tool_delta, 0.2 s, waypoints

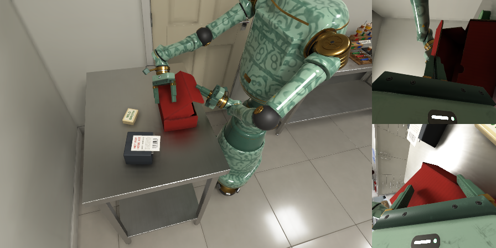R -51 696 719, 12 70 -70, -70 56 44, 108. L 101 668 786, -91 -32 28, -35 93 -8, 4. Base. Camera 809, 5 77 64, 100 -7 0

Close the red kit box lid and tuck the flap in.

R500500500500500501499 L498509502480500488513 B500500500
